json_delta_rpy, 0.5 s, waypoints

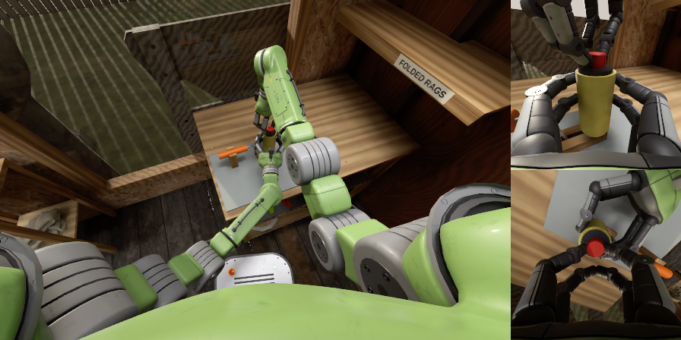R 612 -102 945, -1 0 -100, -72 70 1, 18, tips 18 -17 145, 18 17 146, -18 5 141, -18 -5 141. L 599 -117 892, 99 -12 0, -12 -99 0, 47, tips 19 31 146, 18 -32 146, -18 -32 146, -18 31 146. Base. Camera 100 -7 1515, 49 -5 -87, -10 -100 0

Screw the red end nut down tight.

{"right": {"position": {"x": 6.0, "y": -15.8, "z": 2.1}, "rotation": {"roll": -0.6, "pitch": -0.2, "yaw": -52.2}, "grip": 0.02, "thumb": {"thumb_x": 0.4, "thumb_y": 28.2, "thumb_z": -14.5}, "index": {"index_x": 0.0, "index_y": -38.9, "index_z": -23.8}, "middle": {"middle_x": 0.0, "middle_y": -25.1, "middle_z": -15.3}, "ring": {"ring_x": 0.0, "ring_y": 25.4, "ring_z": -15.8}}, "left": {"position": {"x": -0.1, "y": -0.1, "z": -0.5}, "rotation": {"roll": 0.0, "pitch": 0.1, "yaw": 0.0}, "grip": 0.25, "thumb": {"thumb_x": -0.1, "thumb_y": -17.0, "thumb_z": -5.0}, "index": {"index_x": 0.0, "index_y": 26.1, "index_z": -7.1}, "middle": {"middle_x": 0.0, "middle_y": 25.1, "middle_z": -7.9}, "ring": {"ring_x": 0.0, "ring_y": -24.0, "ring_z": -7.1}}}
